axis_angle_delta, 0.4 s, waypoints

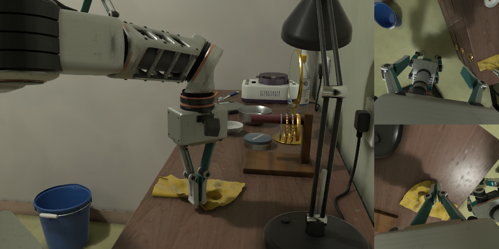R 395 -589 31, -1 -1 -100, -97 25 1, 2. L 489 -78 303, 0 0 -100, 0 -100 0, 144. Camera -82 -1108 397, 63 72 -30, 75 -66 -1

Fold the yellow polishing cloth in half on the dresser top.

right position: 2.5 0.6 4.3; rotation: -0.24 0.46 0.86 16.0; gripper: 0.0
left position: 0.0 0.0 0.0
